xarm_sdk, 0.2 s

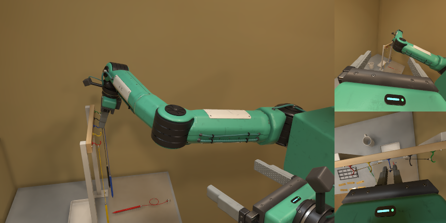R 606 -626 1317, 33 -6 -94, -19 -98 -1, 17. L 467 63 1541, 28 -96 -7, -96 -28 -1, 110. Camera 731 417 1895, -31 -83 -46, -94 35 0
right.set_servo_cartesian([606.3, -626.5, 1317.2, -179.6, -19.7, -11.0])
right.set_gripper_position(128)
left.set_servo_cartesian([466.7, 63.4, 1541.1, -172.4, -85.9, -81.3])
left.set_gripper_position(850)

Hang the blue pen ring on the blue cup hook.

right.set_servo_cartesian([608.7, -627.4, 1312.3, -179.6, -20.0, -11.0])
right.set_gripper_position(75)
left.set_servo_cartesian([466.6, 63.5, 1541.2, -171.6, -85.9, -82.1])
